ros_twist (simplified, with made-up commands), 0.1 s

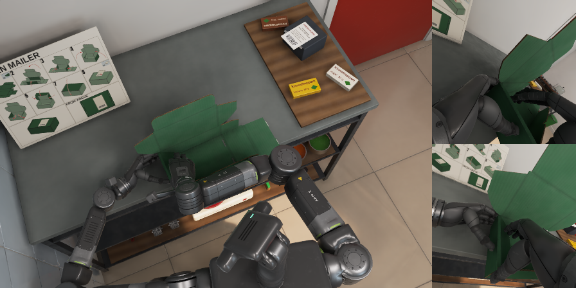R 433 216 928, 16 18 -97, 99 -3 16, 96, tips 10 -14 122, 20 99 126, 4 97 125, -13 95 121, -28 95 107. L 478 243 922, -7 -97 -21, -100 6 6, 96, tips 15 8 123, 20 -106 124, 3 -106 125, -12 -107 122, -28 -103 103. Base. Camera -51 112 2191, 41 -3 -91, -17 -98 -4

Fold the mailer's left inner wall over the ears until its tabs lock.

right_twist: {linear: {x: 0.003, y: 0.021, z: -0.015}, angular: {x: 0.19, y: 0.49, z: 0.30}}
right_gripper: {position: 0.084}
right_thumb: {thumb_x: 0.000, thumb_y: 0.000, thumb_z: 0.000}
right_index: {index_x: 0.000, index_y: 0.000, index_z: 0.000}
right_middle: {middle_x: 0.000, middle_y: 0.000, middle_z: 0.000}
right_ring: {ring_x: 0.000, ring_y: 0.000, ring_z: 0.000}
right_little: {little_x: 0.000, little_y: 0.000, little_z: 0.000}
left_twist: {linear: {x: 0.000, y: 0.000, z: 0.000}, angular: {x: 0.00, y: 0.00, z: 0.00}}
left_gripper: {position: 0.084}
left_thumb: {thumb_x: 0.000, thumb_y: 0.000, thumb_z: 0.000}
left_index: {index_x: 0.000, index_y: 0.000, index_z: 0.000}
left_middle: {middle_x: 0.000, middle_y: 0.000, middle_z: 0.000}
left_ring: {ring_x: 0.000, ring_y: 0.000, ring_z: 0.000}
left_little: {little_x: 0.000, little_y: 0.000, little_z: 0.000}
cmd_vel: {linear: {x: 0.000, y: 0.000}, angular: {z: 0.00}}
